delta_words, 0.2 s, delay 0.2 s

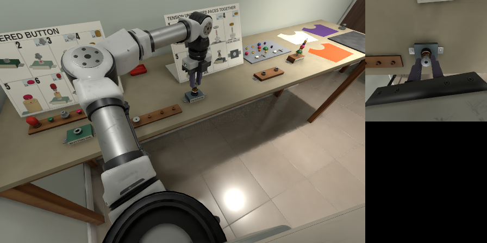R 55 409 556, 0 100 0, 80 0 60, 24. Base. Camera 1350, 0 77 64, 100 0 0

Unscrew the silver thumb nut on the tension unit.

R right 0 ccw 50 close 24 B500500500
